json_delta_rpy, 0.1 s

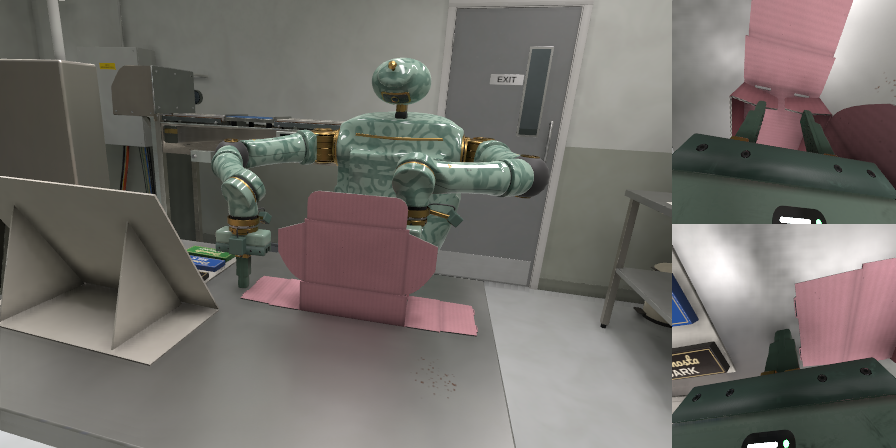R 571 -266 12, 4 0 -100, -10 100 0, 0. L 563 89 71, 1 -1 -100, 100 1 1, 49. Base. Camera 1331 143 400, -93 -24 -28, -27 96 4

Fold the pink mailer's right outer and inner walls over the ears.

{"right": {"position": {"x": -0.2, "y": 3.6, "z": 1.0}, "rotation": {"roll": 0.0, "pitch": -0.1, "yaw": 0.2}}, "left": {"grip": 0.46}}
